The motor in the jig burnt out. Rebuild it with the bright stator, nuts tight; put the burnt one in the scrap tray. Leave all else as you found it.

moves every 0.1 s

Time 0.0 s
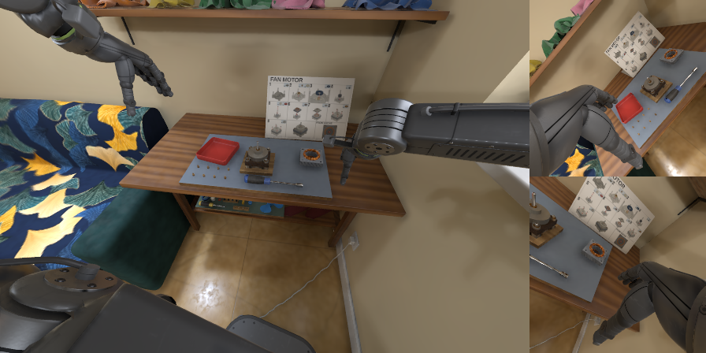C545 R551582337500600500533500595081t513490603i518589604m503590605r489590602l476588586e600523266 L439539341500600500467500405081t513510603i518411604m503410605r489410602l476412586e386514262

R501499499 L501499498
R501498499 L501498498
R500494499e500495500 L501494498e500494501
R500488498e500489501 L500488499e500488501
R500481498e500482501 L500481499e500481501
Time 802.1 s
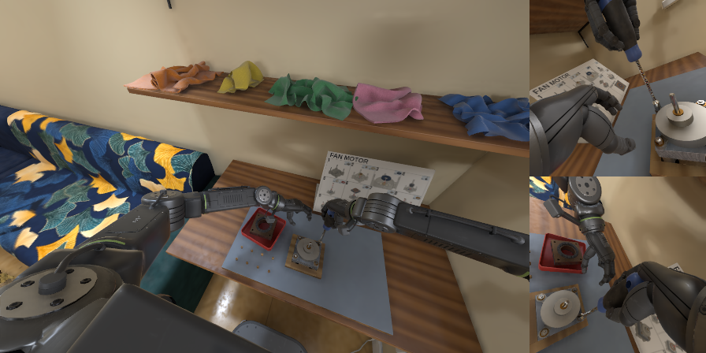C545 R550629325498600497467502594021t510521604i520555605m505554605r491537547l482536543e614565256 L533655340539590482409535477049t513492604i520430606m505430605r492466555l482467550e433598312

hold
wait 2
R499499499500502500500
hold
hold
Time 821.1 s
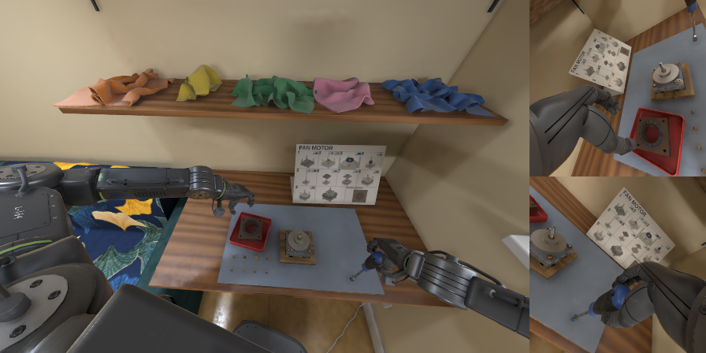C545 R579636298500600500507500600041t513513605i520566606m505566606r491534555l481534549e626566222 L478629337500600499419500441049t513492604i520430606m505430605r492466555l482467550e391564300

hold
Rt500505500i500493500m500495500
Rt500505500i500492500m500494500
Rt500502500i500492500m500494500
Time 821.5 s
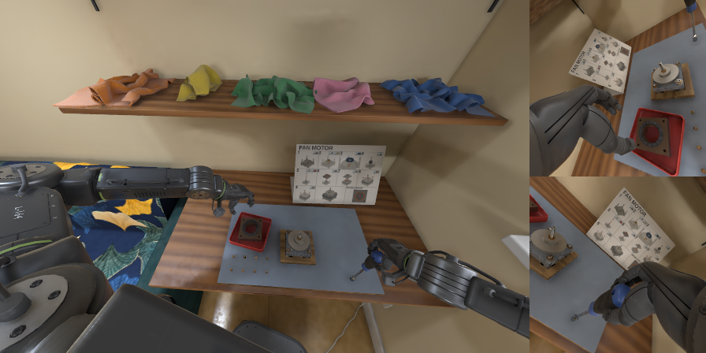C545 R579636298500600500507500600029t513517605i520558606m505559606r491534556l482533550e626566222 L478629337500600499419500441049t513492604i520430606m505430605r492466555l482467550e391564300

Rt500500499i500498499m500494500
Rt500505499i500495498m500499499
Rt500509499m500499499r500500498l500500499
Ri499495499m500500499l500500498
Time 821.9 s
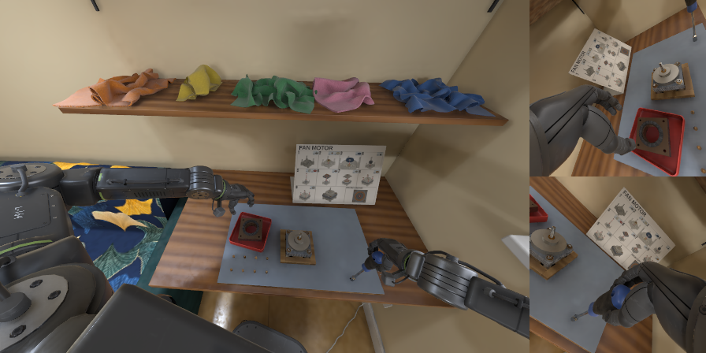C545 R579636298500600500507500600028t512516605i521556606m505557605r491534555l482533550e626566222 L478629337500600499419500441049t513492604i520430606m505430605r492466555l482467550e391564300

Rt501508499r500500497
Rt501507499l501500498
hold
Rm500498499r500501498l500501498
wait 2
R497499499
R492499500
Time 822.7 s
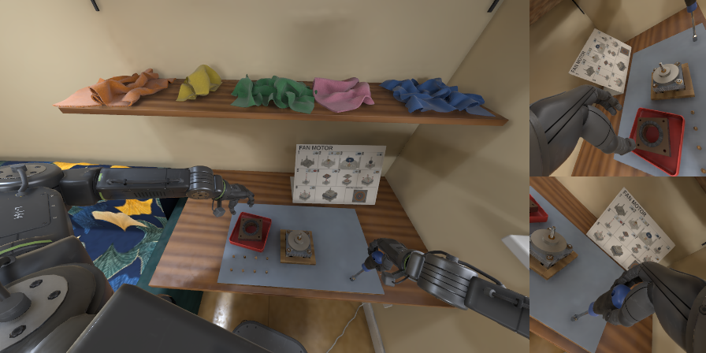C545 R579636298500600500507500600028t512517605i520557606m505558605r492535551l482534546e626566222 L478629337500600499419500441049t513492604i520430606m505430605r492466555l482467550e391564300

R484499500
R475500501
R466503502e495510530
R459506502
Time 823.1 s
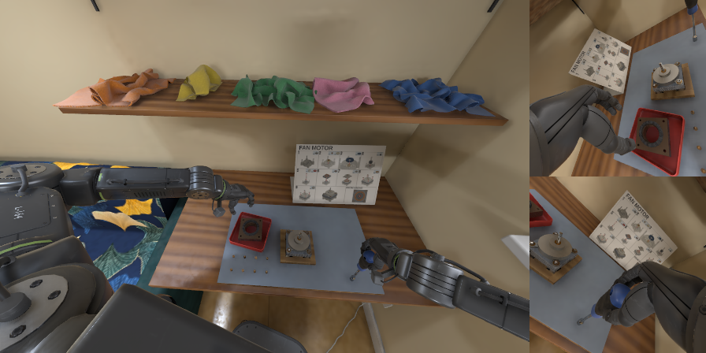C545 R572636298500600500507500600028t512517605i520557606m505558605r492535551l482534546e625568227 L478629337500600499419500441049t513492604i520430606m505430605r492466555l482467550e391564300

R453510503
R449515503
R446522503
R446527503e471534547
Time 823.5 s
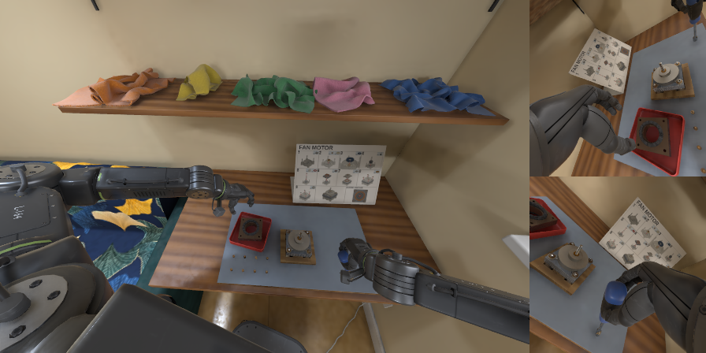C545 R556640299500600500507500600028t513517605i520557606m505557605r492535551l482534546e619575242 L478629337500600499419500441049t513492604i520430606m505430605r492466555l482467550e391564300

R448533503e467536543
R451538502e465537536
R456544502e464538528
R461547501e464537521
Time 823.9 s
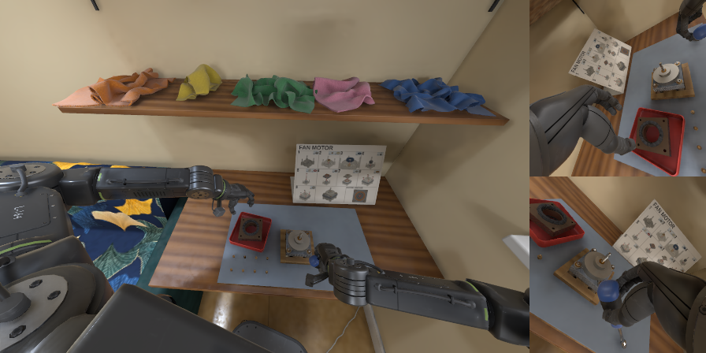C545 R540652301501600500507500600028t513517605i520557606m505557604r492535551l482534546e608587254 L478629337500600499419500441049t513492604i520430606m505430605r492466555l482467550e391564299

R468550501e466535514
R473551500e469532508
R480548500e473529503
R486544500e478524500
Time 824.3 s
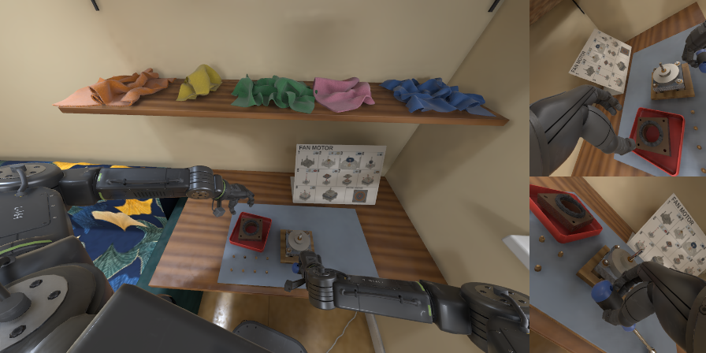C545 R530669301501600500507500600029t513516605i520557606m505557604r492535551l482534546e598599258 L478629337500600499419500441049t513492604i520430606m505430605r492466555l482467550e391564299

R492535499t502508499m500500501e484518499
R495527499
R498516499
hold
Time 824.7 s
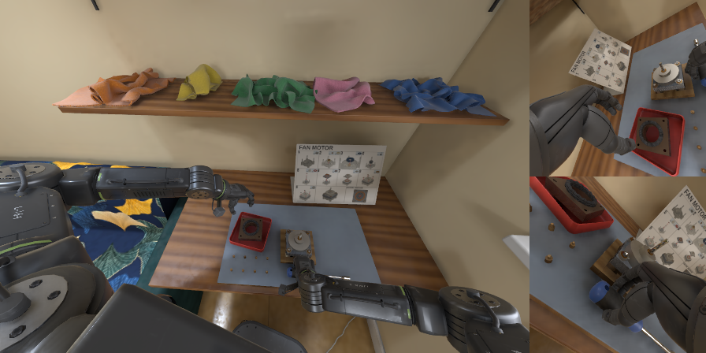C545 R528679301500600500507500600029t513516605i520557606m505559606r492535551l482534546e593604258 L478629337500600499419500441049t513492604i520430606m505430605r492466555l482467550e391564299

hold
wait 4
R501499500
R502499500
hold
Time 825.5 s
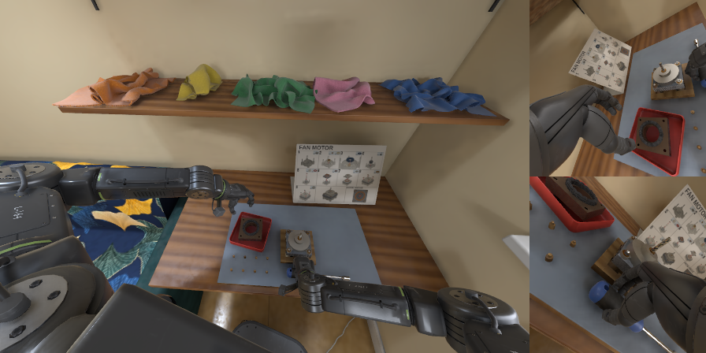C545 R528679302500600500507500600029t513516605i520557606m505558606r492535551l482534546e593604258 L478629337500600499419500441049t513492604i520430606m505430605r492466555l482467550e391564299

Rt500507499m500498499
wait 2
Rt500505499i500497499m500499500
Rt500501500i500499500m500500501
Rt500499500i500501500m500501500
